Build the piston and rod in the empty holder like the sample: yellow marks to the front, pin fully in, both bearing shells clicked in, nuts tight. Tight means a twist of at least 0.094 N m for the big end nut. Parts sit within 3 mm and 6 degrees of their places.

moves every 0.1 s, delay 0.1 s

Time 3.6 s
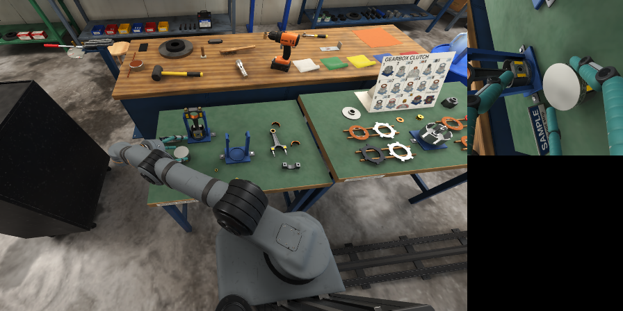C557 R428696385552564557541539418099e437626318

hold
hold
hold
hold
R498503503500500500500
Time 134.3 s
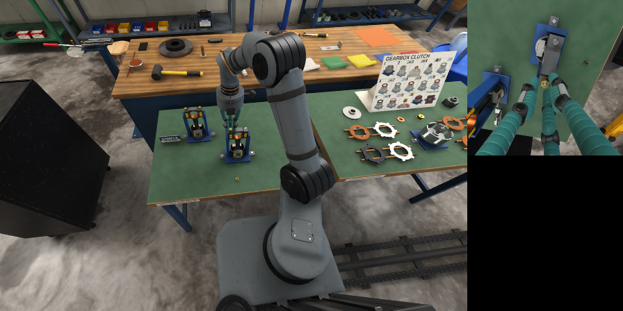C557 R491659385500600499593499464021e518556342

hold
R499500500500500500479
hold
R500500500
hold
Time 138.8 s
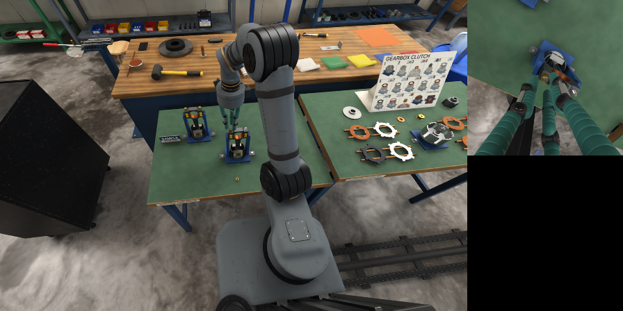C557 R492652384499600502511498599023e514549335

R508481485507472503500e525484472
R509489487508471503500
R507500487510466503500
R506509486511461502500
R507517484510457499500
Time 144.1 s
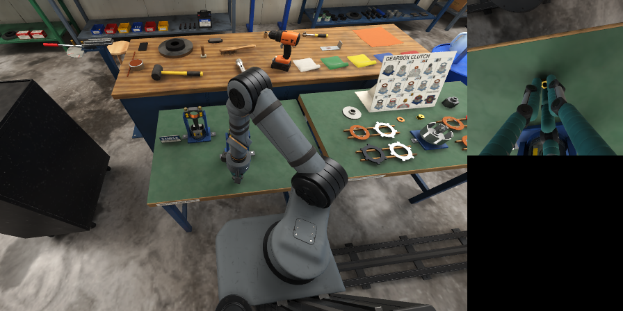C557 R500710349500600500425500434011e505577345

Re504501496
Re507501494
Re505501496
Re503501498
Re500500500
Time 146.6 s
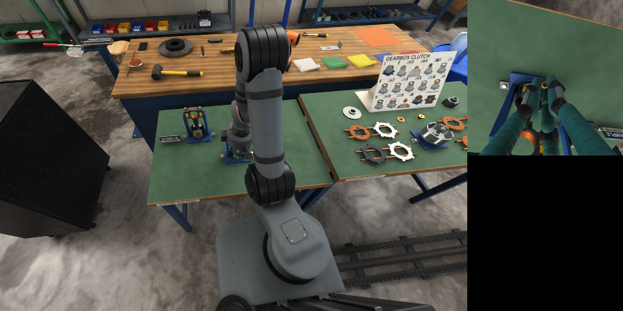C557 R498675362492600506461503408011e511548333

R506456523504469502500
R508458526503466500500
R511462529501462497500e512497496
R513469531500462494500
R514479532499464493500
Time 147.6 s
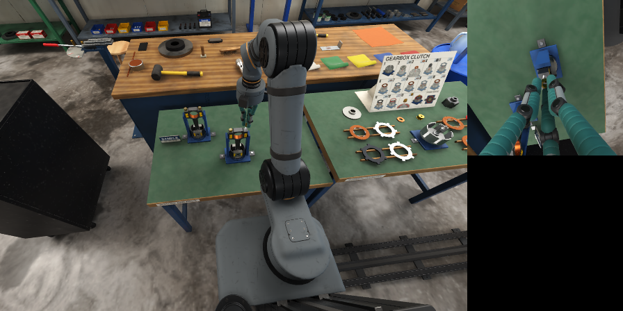C557 R509653387500600499561500421011e520549338

hold
hold
R500502499
R499504499
R498505499
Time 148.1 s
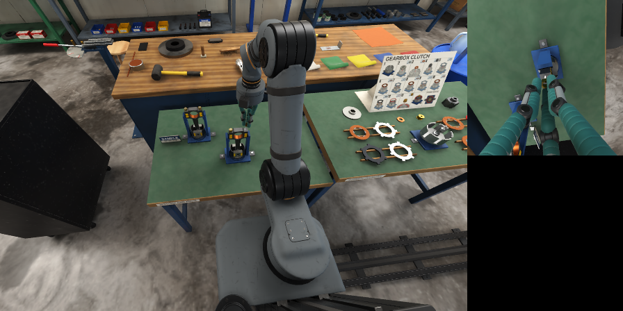C557 R508654387500600500561500421011e520549338

R498506499
R498506499
R498505500
R499505500
R500506500
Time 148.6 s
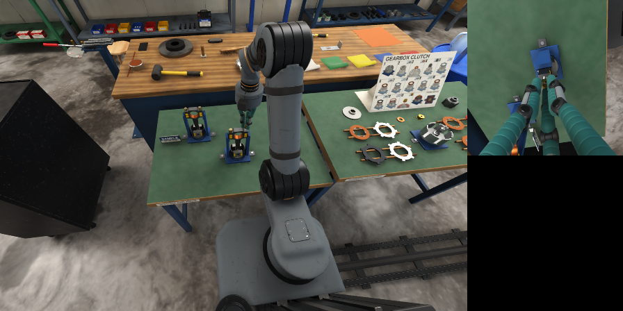C557 R507657387500600500561500421011e519550340

R500506499
R500506500
R500505500
R500500500
hold
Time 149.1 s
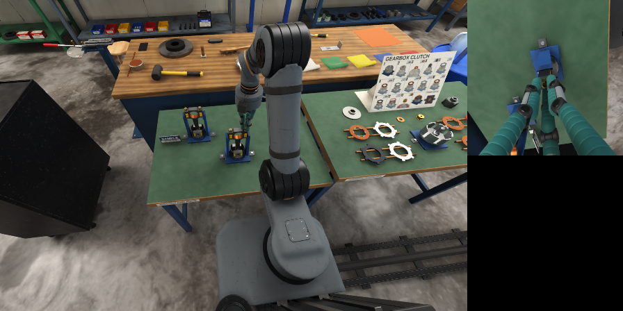C557 R507659387500600500561500421011e519551340

hold
hold
hold
hold
R500500500499523500500
R500500500499546500500
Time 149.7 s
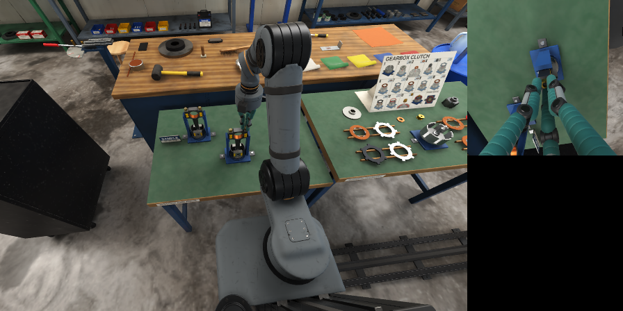C557 R507659387500600500558500419011e519551340

R500500500499555500500
R500500499499555500500
R500500499499556500500
R500500500499555500500
R500500500499555500500
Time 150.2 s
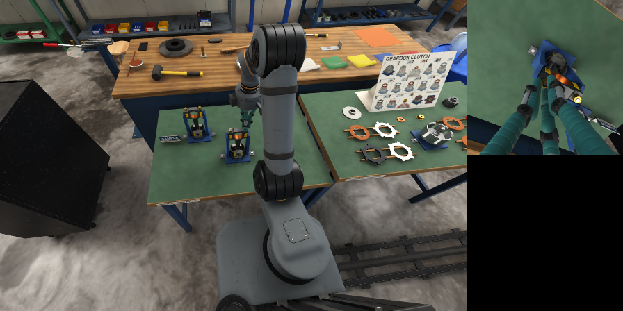C557 R507659387500600499460499408011e516551340

R500500500500555500500
R500500500500556500500
R500500500500555500500
R500500500500555500500
R501500500500555500500
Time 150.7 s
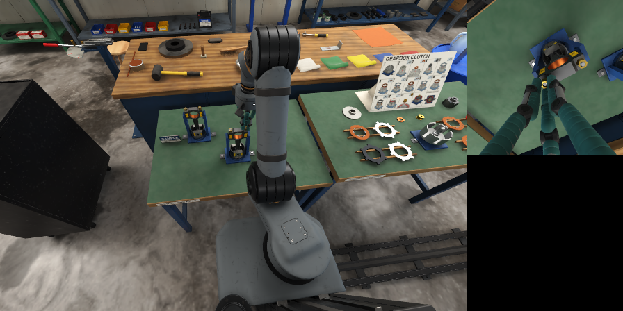C557 R507659387500600499401499487011e513551339

R501500500499555500500
R500500500499556500500
R500500500500556500500
R500500499500556500500
R500500499500555500500
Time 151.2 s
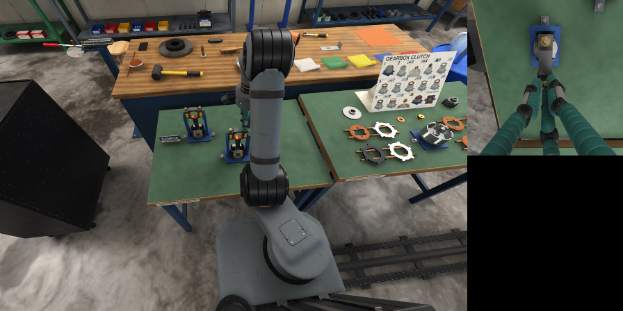C557 R508659387499600499438500579011e511553338

R500500500500555500500
R500500500499555500500
R501500500499555500500
R501500500499555500500
R501500500499556500500
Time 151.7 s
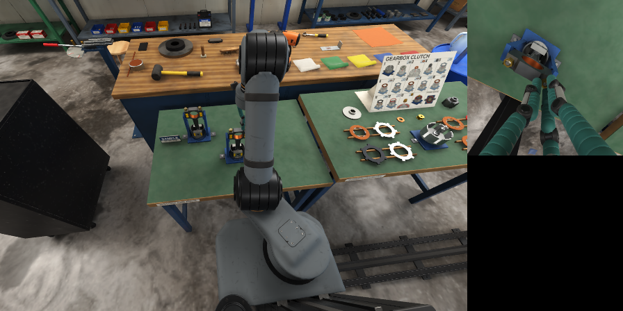C557 R508659387499600499536501593011e509554337

R501500500500555500500
R501500500500551500500
R501500500499532500500
R500500500499512499500
hold
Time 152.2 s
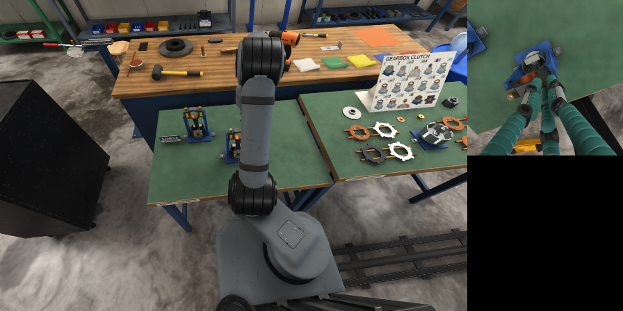C557 R508659387499600499592501539011e508555337

R501500500500500500500
hold
hold
R501500500500500500510
R500500500500500500509
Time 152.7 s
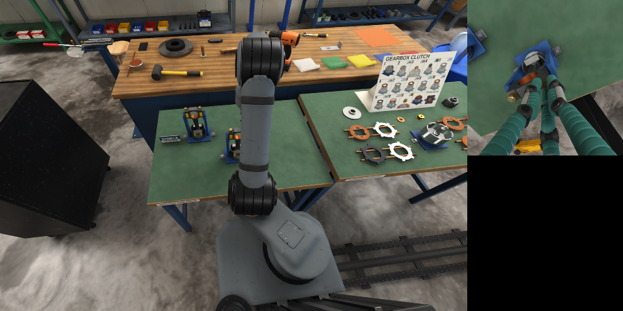C557 R508659387499600499592501538011e508555337

hold
hold
R500500500500497500500
R500500500500478500500
R500500500501457500500
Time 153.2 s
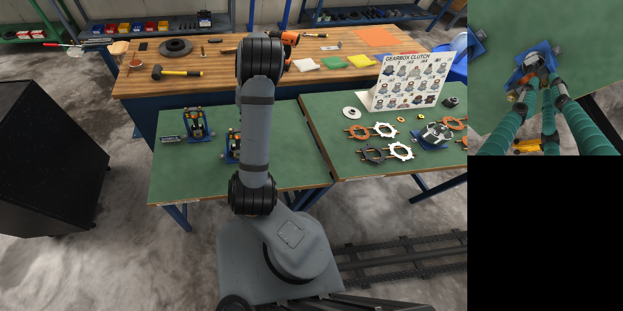C557 R508659387499600499590501543021e508555337

R500500500501448500500
R500500499500447500500
R499500500500446500500
R500500501500446500500
R500500500501446500500e501499500
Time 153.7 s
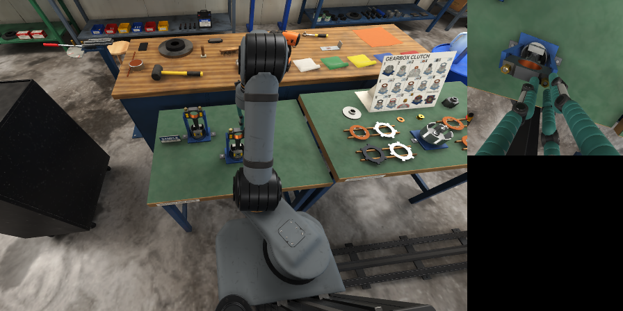C557 R507659387500600499515501599021e510553338

R500500500501447500500
R499500499500447500500
R500500500500446500500
R501500501500446500500
R500500500500446500500
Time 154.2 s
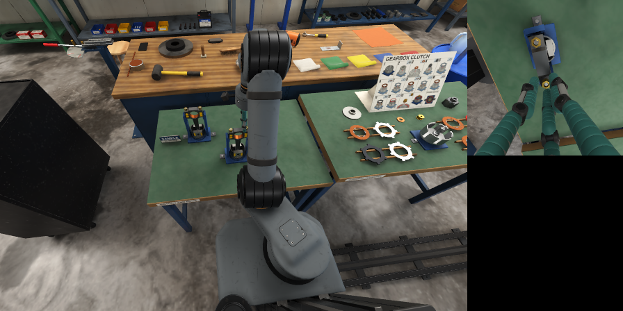C557 R508659387500600499425500566021e511552338

R499500499500446500500
R500500500501447501500
R500500501500447501500
R500500500500447500500
R500500500501446500500
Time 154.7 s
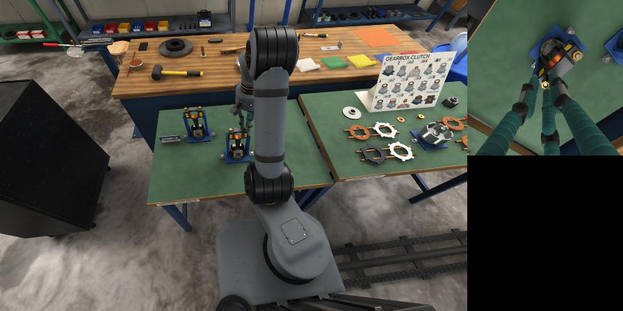C557 R507659387499600499404499471021e514551339

R500500500501446500500
R500500500500446500500
R500500500500447500500
R500500500500446500500
R500500500500446500500
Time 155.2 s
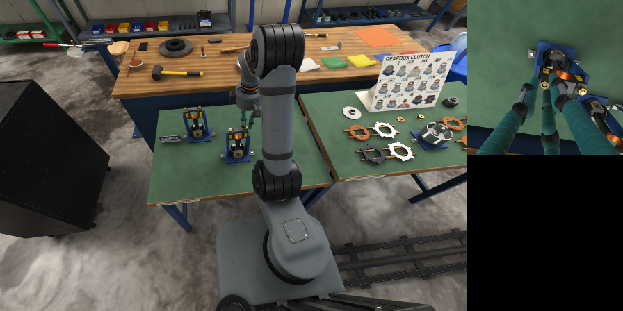C557 R508659387499600499473499404021e517551340

R500500500501446500500
R500500500501446500500
R500500500500447500500
R500500500500451500500
R500500500500468500500
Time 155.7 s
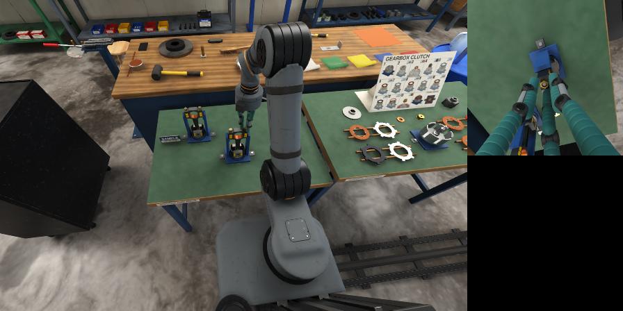C557 R508659387500600499566500425021e520551341

hold
hold
R500500500500500500479
hold
hold
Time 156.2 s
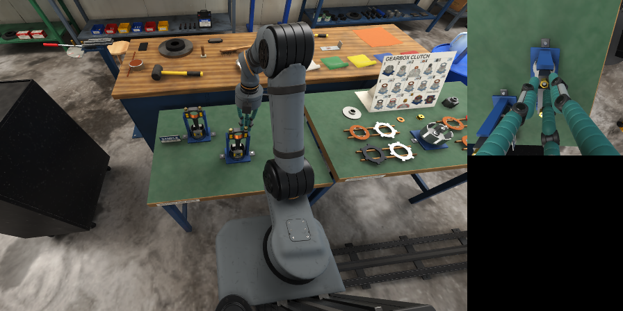C557 R508659387500600499580500439019e521551341

hold
hold
hold
hold
hold
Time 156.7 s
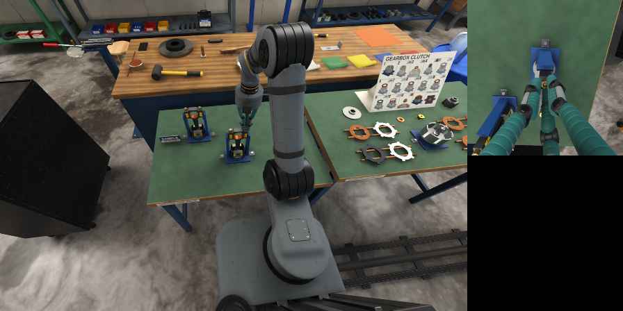C557 R508659387500600499579500439012e520551341

R500500500500504500500
R500500500500523500500
R500500500500543500500
R500500500500552500500e492499498
R500500500500553500500
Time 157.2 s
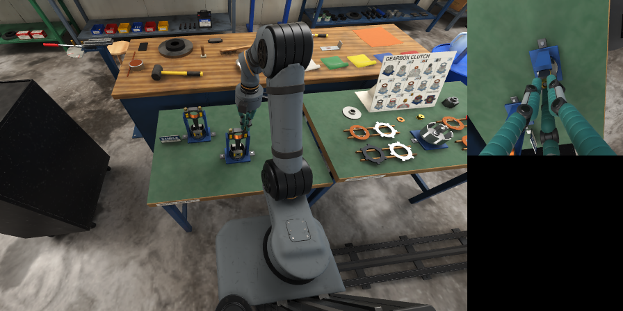C557 R508659387500600499547499412011e519551341

R500500500500553500500
R500500500500553500500
R500500500499554500500
R500500500499554500500
R500500500500554500500
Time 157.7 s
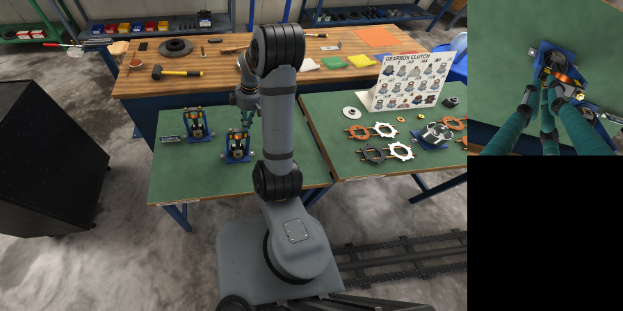C557 R507659387500600499450499413011e516551340

R500500500500554500500
R500500500500553500500
R500500500499553500500
R500500500499554500500
R500500500500554500500
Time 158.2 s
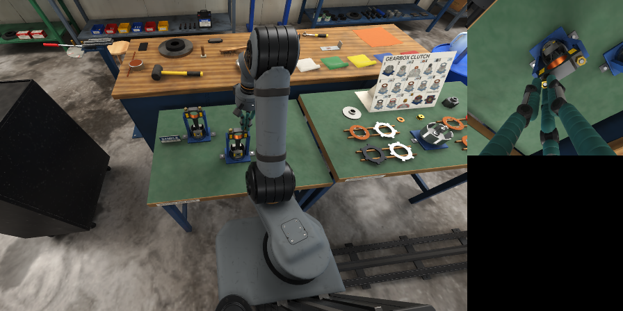C557 R508659387500600499400500496011e513552339

R500500499500554500500
R500500499500554500500
R500500500500554500500
R500500500499554500500
R500500500499553500500
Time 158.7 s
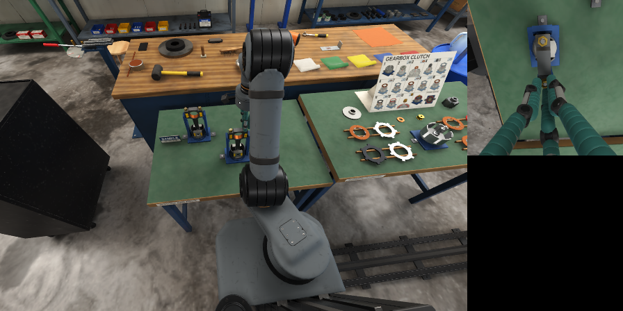C557 R507659387500600500443500582011e511553338

R501500500500554500500
R501500500500554500500
R501500500499554500500
R500500500499554500500
R500500500500553500500
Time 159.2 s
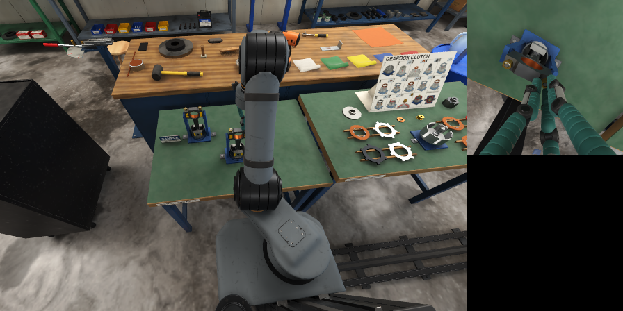C557 R508659387499600499539501592011e509554338

R501500499500553500500
R501500500499550500500
R501500500499532500500
hold
hold
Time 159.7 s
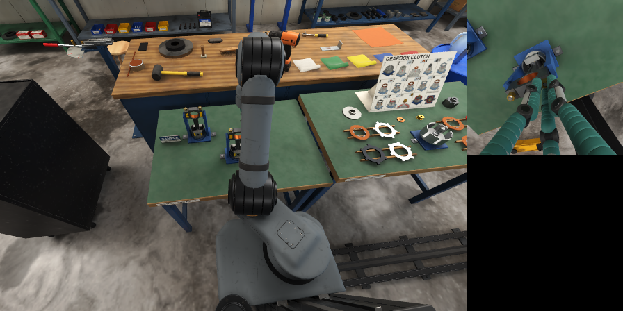C557 R508659387499600499592501538011e508555337

hold
R500500500500500499510
R500500500500500499509
R501500500500500500500
R500500500
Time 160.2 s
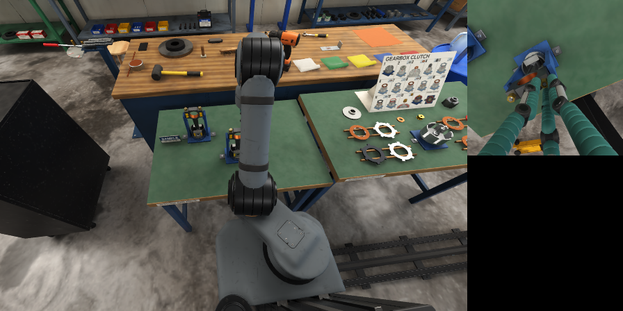C557 R508659387500600499592501538021e508555337

hold
hold
R500500500500488500500
R500500500500467500500
R500500500501452500500
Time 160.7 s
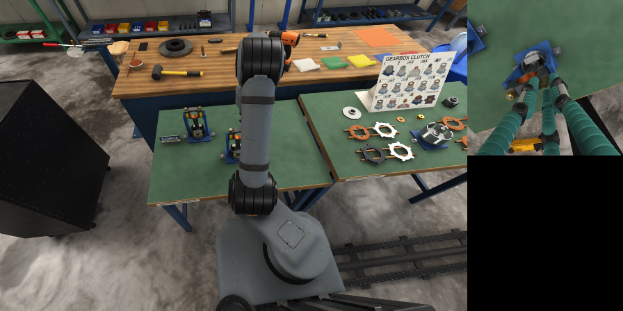C557 R508659387499600499582501557021e508555337

R500500500501446500500
R500500500500446500500e501499500
R500500500500446500500
R499500500500446500500
R500500500501446500500
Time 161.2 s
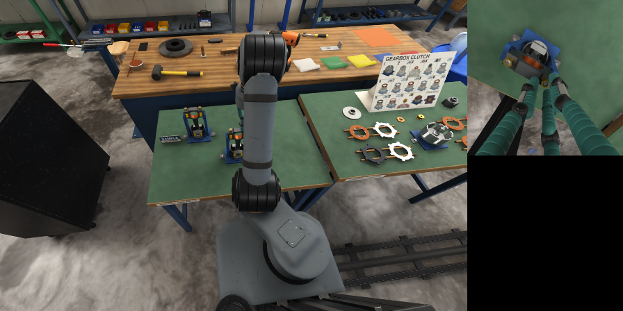C557 R508659387500600499495501600021e509554338

R500500500501446500500
R500499500500447500500
R500500500500447500500
R500500500500446500500
R500500500500447500500
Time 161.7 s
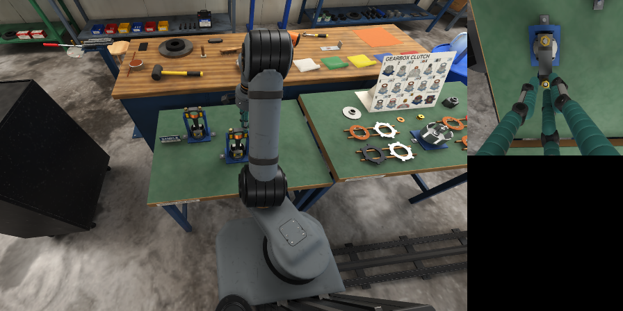C557 R508659387500600499413500549021e511552339

R500500500500446500500
R500500500500446501500
R500500500500446501500
R500500500501447500500
R500500500501446500500
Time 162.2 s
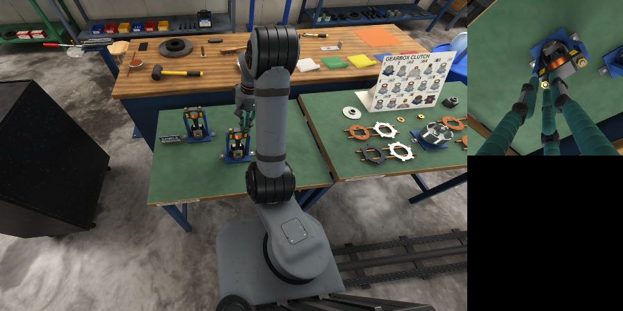C557 R508659387500600500412499453021e514551339

R500500500500446500500
R500500500500446500500
R500500500500446500500
R500500500500446500500
R500500500501446500500
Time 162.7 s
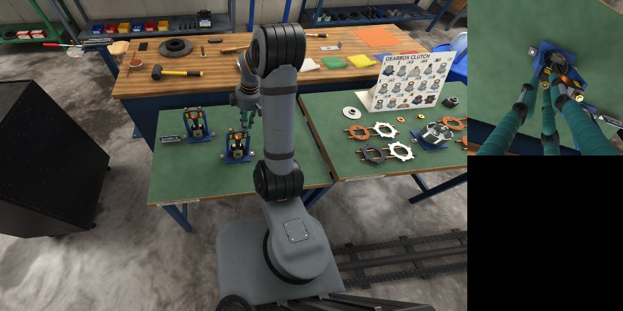C557 R508659387500600499493499400021e517551341

R500500500501446500500
R500500500500447500500
R500500500500447500500
R499500500500458500500
R500500500500480500500
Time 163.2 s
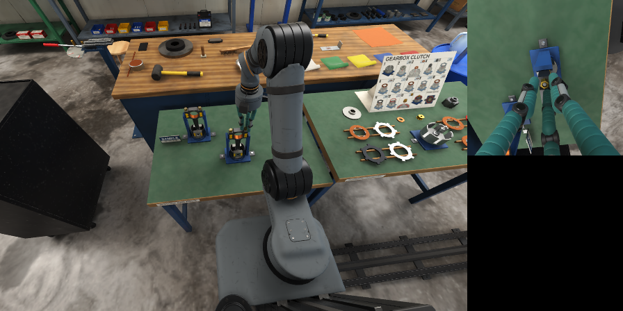C557 R507659387500600499576500435021e520551341

R500500500500495500500
hold
R500500500500500501479
hold
hold
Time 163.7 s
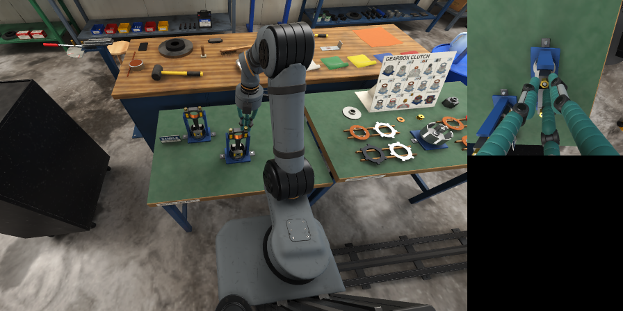C557 R508659387499600499579500439013e521551341

hold
hold
hold
hold
hold
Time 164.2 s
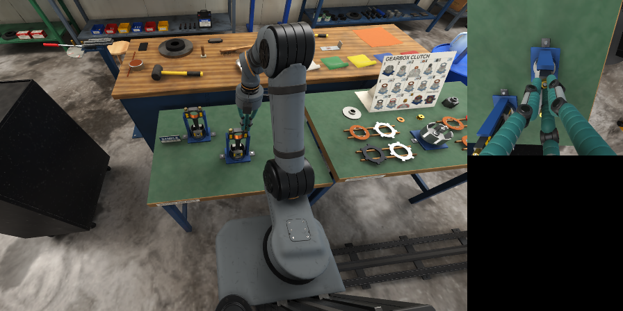C557 R508659387499600499579500439011e521551341

R500500500500512500500
R500500500500534500500
R500500500499549500500e491500498
R500500500499553500500
R500500500499554499500
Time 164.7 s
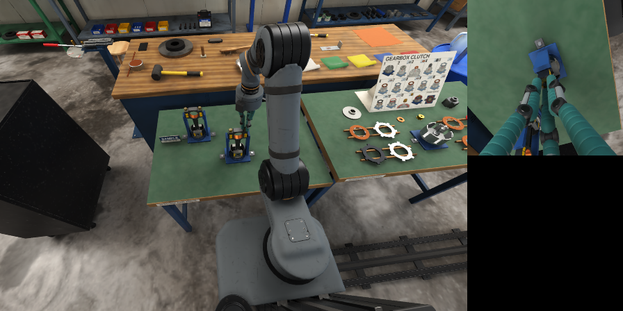C557 R508659387499600499529500404011e518551340

R500500500499554499500
R500500500499553500500
R500500500500554500500
R500500500500554500500
R500500500499554500500
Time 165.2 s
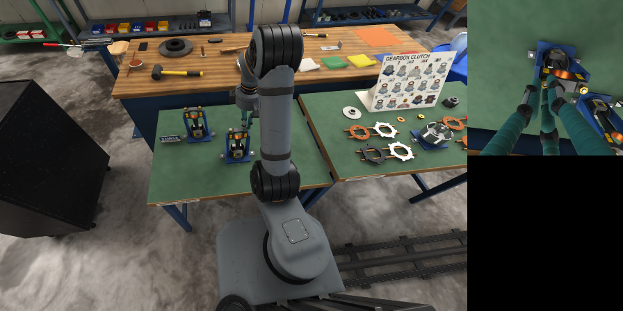C557 R508659387500600500434499425011e515551340

R500500500499553500500
R500500500500553500500
R500500499500554500500
R500500499500554500500
R500500500499554500500
